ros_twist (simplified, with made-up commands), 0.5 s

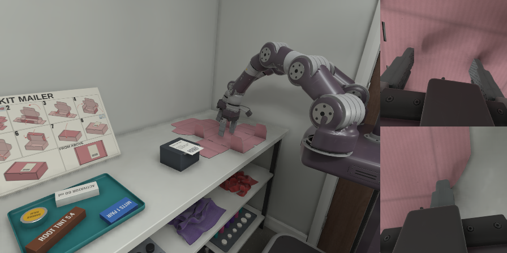R 671 -134 39, 34 6 -94, 1 -100 -6, 0. L 527 -2 28, 11 9 -99, 0 -100 -9, 94. Base. Camera -14 902 423, 62 -70 -34, -74 -67 4

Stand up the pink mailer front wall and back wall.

right_twist: {linear: {x: -0.018, y: 0.000, z: 0.003}, angular: {x: 0.00, y: 0.00, z: 0.00}}
right_gripper: {position: 0.000}
left_twist: {linear: {x: -0.001, y: 0.001, z: -0.034}, angular: {x: 0.00, y: 0.00, z: 0.00}}
left_gripper: {position: 0.094}
cmd_vel: {linear: {x: 0.000, y: 0.000}, angular: {z: 0.000}}
